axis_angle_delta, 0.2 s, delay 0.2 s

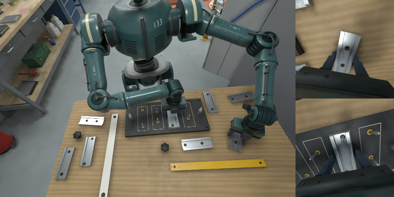R 342 83 936, 0 0 -100, 10 99 0, 64. L 510 355 914, 0 0 -100, 53 85 0, 52. Base. Camera 679 -38 1601, -57 1 -82, 15 98 -9

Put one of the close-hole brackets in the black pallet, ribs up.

right position: 0.1 -0.6 2.0; rotation: -0.02 -0.11 -0.99 2.0
left position: -0.1 -0.2 2.5; rotation: 0.05 0.11 0.99 0.5; gripper: 4.0
base: 0.0 0.0 0.0
